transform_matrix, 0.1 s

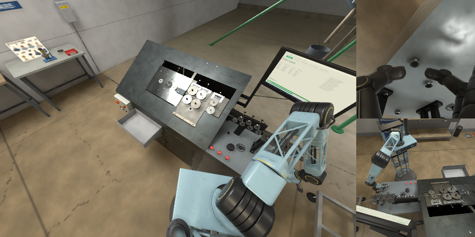R 357 -548 893, 17 7 -98, -19 98 3, 35, tips 0 -31 158, 30 122 159, 0 28 160, -30 122 160. Base. Camera 13 215 1940, 60 10 -79, 16 -99 0
matrix: -0.966 -0.188 0.175 0.357 -0.179 0.982 0.069 -0.548 -0.185 0.035 -0.982 0.893; gripper: 0.035; thumb: 0.000 -0.031 0.158; index: 0.030 0.122 0.159; middle: 0.000 0.028 0.160; ring: -0.030 0.122 0.160
base: 0.000 0.000 0.000

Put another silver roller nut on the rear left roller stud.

matrix: -0.978 -0.153 0.140 0.359 -0.147 0.988 0.048 -0.548 -0.146 0.027 -0.989 0.881; index: 0.030 0.125 0.156; ring: -0.030 0.125 0.156
